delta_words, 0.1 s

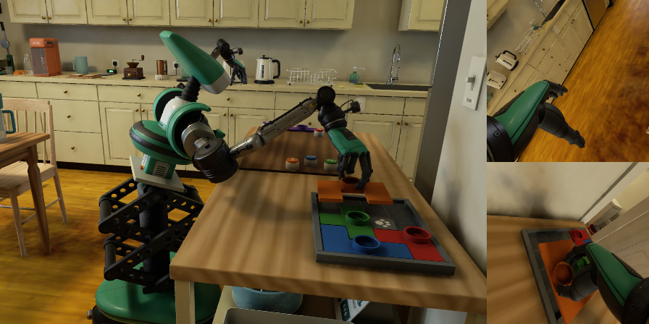R 288 341 896, 1 100 0, 53 -1 -85, 46, tips 15 14 124, 24 76 125, 6 75 125, -10 42 56, -22 42 51. L -23 227 2045, 0 100 0, -66 0 -75, 96, tips 15 12 123, 21 -106 124, 4 -106 125, -12 -107 122, -28 -104 102. Base. Camera 1284, 1 32 95, 100 -2 0

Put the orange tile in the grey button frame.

R right 3 down 5 near 6 tipnear 1 cw 1 close 15t502522496i499489498m499489497r500500500l500500500 L right 0 B500500500
